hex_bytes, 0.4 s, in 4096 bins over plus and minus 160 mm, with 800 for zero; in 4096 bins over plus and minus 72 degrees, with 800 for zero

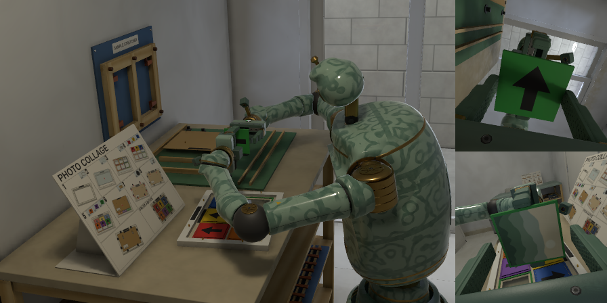R 1 608 1760, -32 1 -95, -95 0 32, 94. L -8 607 1729, 31 0 95, 0 -100 0, 79. Base. Camera 791, -2 35 94, 100 6 0

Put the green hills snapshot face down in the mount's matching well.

750A1638B69764796E25575F777694999818807560800800800
